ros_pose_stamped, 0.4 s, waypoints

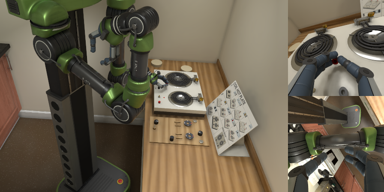R 302 -212 1598, -47 -1 -88, 88 0 -47, 40, tips 0 -29 145, 12 28 146, -12 28 146. L 223 604 973, 67 61 -43, 50 -79 -35, 3, tips 0 11 145, 12 -4 145, -12 -14 147. Base. Camera 830 -824 2049, -38 69 -62, 85 52 6
right_pose: {position: {x: 0.3021, y: -0.2119, z: 1.5978}, orientation: {x: -0.686, y: -0.686, z: 0.175, w: 0.166}}
right_gripper: {position: 0.0399}
right_thumb: {thumb_x: 0.0000, thumb_y: -0.0291, thumb_z: 0.1454}
right_index: {index_x: 0.0115, index_y: 0.0279, index_z: 0.1463}
right_middle: {middle_x: -0.0115, middle_y: 0.0279, middle_z: 0.1463}
left_pose: {position: {x: 0.2230, y: 0.6043, z: 0.9729}, orientation: {x: -0.832, y: -0.146, z: -0.451, w: 0.288}}
left_gripper: {position: 0.0034}
left_thumb: {thumb_x: 0.0000, thumb_y: 0.0115, thumb_z: 0.1452}
left_index: {index_x: 0.0115, index_y: -0.0043, index_z: 0.1447}
left_middle: {middle_x: -0.0115, middle_y: -0.0137, middle_z: 0.1473}
base: {forward: 0.0000, left: 0.0000, turn_left: 0.000}

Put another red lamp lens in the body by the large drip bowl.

right_pose: {position: {x: 0.3029, y: -0.2153, z: 1.5972}, orientation: {x: -0.686, y: -0.686, z: 0.174, w: 0.167}}
right_gripper: {position: 0.0402}
right_thumb: {thumb_x: 0.0000, thumb_y: -0.0287, thumb_z: 0.1455}
right_index: {index_x: 0.0115, index_y: 0.0282, index_z: 0.1464}
right_middle: {middle_x: -0.0115, middle_y: 0.0282, middle_z: 0.1464}
left_pose: {position: {x: 0.2262, y: 0.6065, z: 0.9659}, orientation: {x: -0.771, y: -0.244, z: -0.446, w: 0.382}}
left_gripper: {position: 0.0000}
left_thumb: {thumb_x: 0.0000, thumb_y: 0.0073, thumb_z: 0.1438}
left_index: {index_x: 0.0115, index_y: -0.0052, index_z: 0.1453}
left_middle: {middle_x: -0.0115, middle_y: -0.0061, middle_z: 0.1445}
base: {forward: -0.0001, left: 0.0000, turn_left: 0.001}
